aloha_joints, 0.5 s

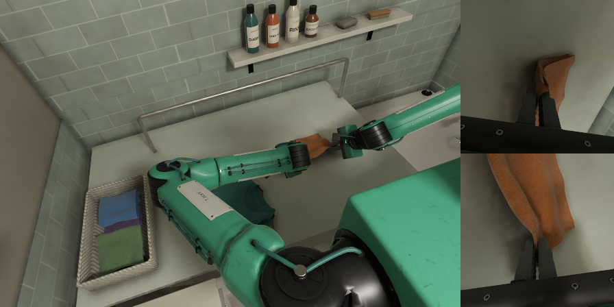R joints 84 45 -118 117 -156 51 19, 577 -159 43, 60 20 -77, 80 -15 58, 5. L joints 74 27 -104 111 31 -74 9, 578 45 46, 59 -6 -81, 81 3 59, 5. Torso joints 695. Base. Camera 5 320 820, 66 -10 -74, -29 -95 -13
[1.296, 0.471, -1.812, 1.931, 0.542, -1.295, 0.153, 0.05, 1.467, 0.781, -2.066, 2.050, -2.719, 0.896, 0.331, 0.05, 0.695, 0.000, 0.000, 0.000]

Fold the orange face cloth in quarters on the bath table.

[1.420, 0.483, -1.710, 1.912, 0.963, -1.321, -0.030, 0.04, 1.717, 0.777, -2.115, 2.050, -2.165, 0.821, 0.036, 0.00, 0.694, 0.000, 0.000, 0.000]
